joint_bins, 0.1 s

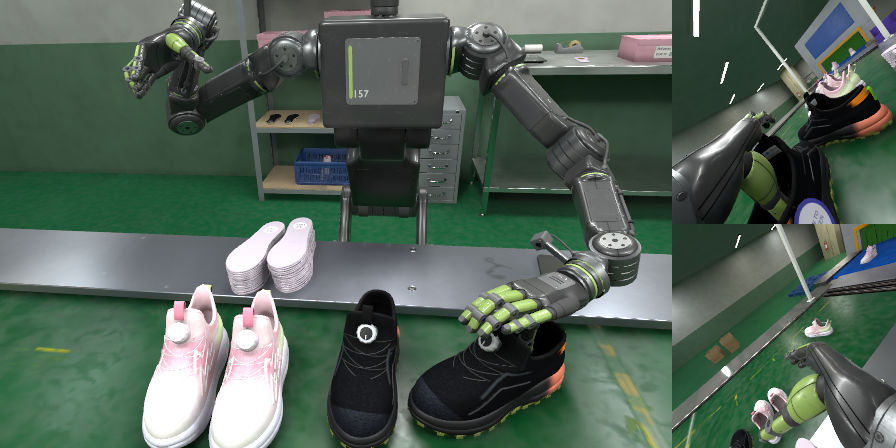R joints -1 62 47 144 -118 83 -71, 396 -346 394, 72 56 -41, 60 -80 -5, 96, tips 15 -12 123, 21 106 124, 4 106 125, -13 107 122, -28 104 102. L joints 48 35 -49 54 136 -45 -91, 637 186 61, 36 -51 -78, -44 64 -63, 96, tips 15 37 107, 21 -130 107, 4 -130 108, -13 -131 104, -31 -124 85. Torso joints 396. Camera 1147 40 513, -88 -13 -46, -13 99 -3

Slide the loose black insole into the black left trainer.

128 128 128 128 128 128 128 255 128 128 128 128 128 128 128 128 128 128 128 128 128 128 128 127 131 123 134 132 134 128 255 128 128 128 128 128 128 128 128 128 128 128 128 128 128 128 128
